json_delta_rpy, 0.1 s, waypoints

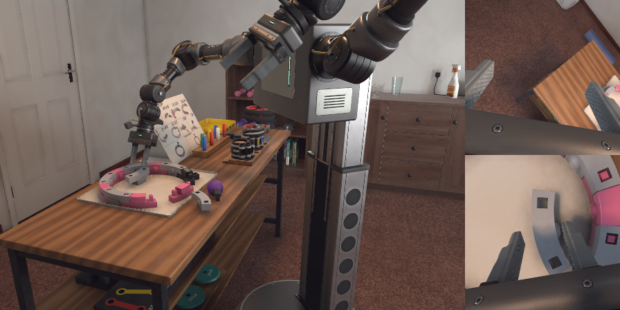R 520 -426 93, 31 29 -90, 68 -73 0, 46. L 419 376 522, 73 -16 -66, -3 -98 21, 110. Base. Camera 698 1063 597, -35 -88 -31, -93 37 0

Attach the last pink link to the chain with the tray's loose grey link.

{"right": {"position": {"x": 0.8, "y": 0.0, "z": -37.5}}, "left": {"position": {"x": 0.6, "y": -0.8, "z": -0.2}}, "base": {"forward": -0.2, "left": 0.0, "turn_left": 0.0}}
